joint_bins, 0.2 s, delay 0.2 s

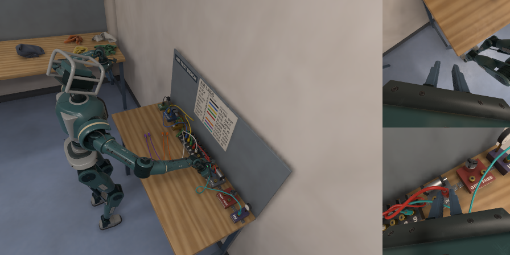R joints 92 66 -110 66 74 -32 34, 617 -580 143, 66 -23 -71, -34 -94 0, 14. L joints 106 102 -83 121 -73 97 155, 312 416 283, 19 -22 -96, -73 -68 1, 27. Torso joints 465. Base. Camera -53 -1132 1344, 44 56 -70, 85 -51 13

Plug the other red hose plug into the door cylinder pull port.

127 126 128 126 130 129 127 0 128 128 128 128 128 128 128 63 128 128 128 128
